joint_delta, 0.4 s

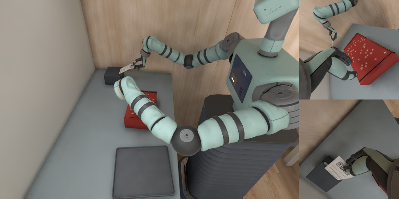R joints 37 36 1 91 74 -119 -129, 593 -374 124, 89 -1 -47, -47 0 -89, 0, tips 13 34 104, 18 43 104, 3 42 105. L joints 72 33 -52 73 117 -82 -24, 548 24 142, 8 0 -100, 4 100 0, 29, tips 12 -19 105, 18 -60 105, 4 -61 105. Torso joints 290. Base. Camera 440 638 720, 3 -75 -66, -100 -6 2

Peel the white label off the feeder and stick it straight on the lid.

R483534512583600406594501t501509497i499497499m500497498 L500499500497500500499501t500500500i500500500m500499500
